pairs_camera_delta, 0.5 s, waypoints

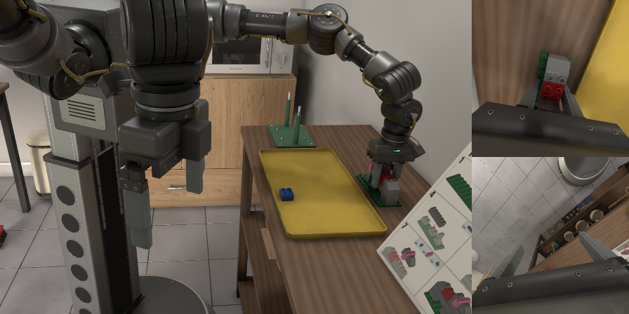R -76 59 494, -4 89 46, 38 -41 83, 110. L 398 68 1126, -4 89 46, -99 2 -11, 41. Base. Camera 603, 4 -89 -46

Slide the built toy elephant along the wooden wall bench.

R: position x=+0 y=+0 z=+0 | L: position x=-1 y=-49 z=-25 rotation rx=-0.1 ry=+0.0 rz=-0.1 | base forward=+0 left=+0 turn_left=+0.0
